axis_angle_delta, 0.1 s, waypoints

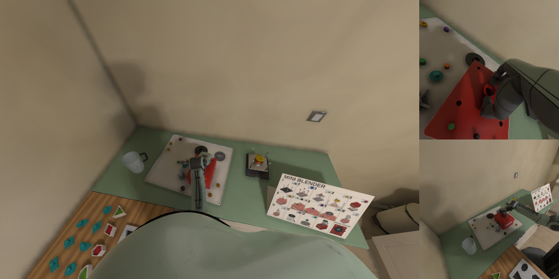R 549 -233 108, 0 1 -100, 68 -73 0, 19, tips 21 29 129, 23 82 130, 8 52 80, -13 49 71. Base. Head -29 49. Camera 98 -37 953, 57 -31 -76, -48 -88 0

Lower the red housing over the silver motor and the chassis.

position: 0.0 0.0 2.3; rotation: -0.48 -0.28 0.83 0.6; gripper: 0.4; thumb: 0.4 2.9 -1.3; index: 0.5 -2.8 -1.5; middle: 0.0 0.1 -0.4; ring: 0.0 0.1 -0.4
base: 0.0 0.0 0.0
head: 0.2 0.0
